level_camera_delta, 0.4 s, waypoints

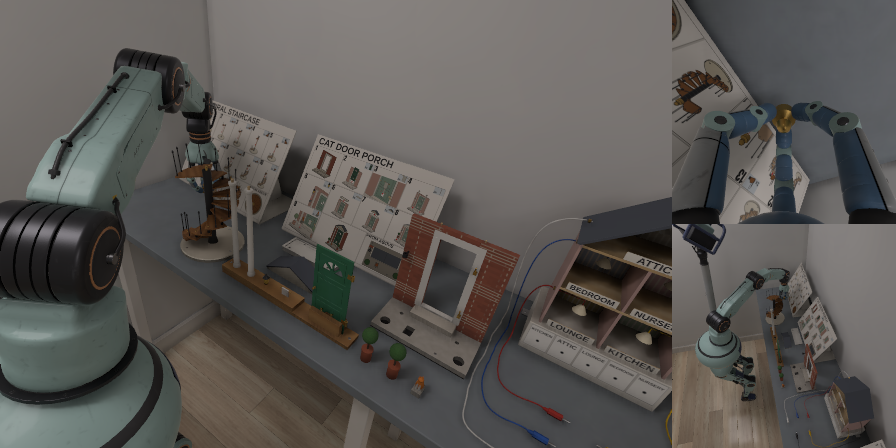R -356 547 1046, 1 100 0, -100 1 8, 19, tips 0 -18 146, 15 9 147, -15 9 147. Base. Camera 1418, 5 52 85, 100 -10 0

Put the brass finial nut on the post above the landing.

R520387486500487501485t500511495i485492492m514492492
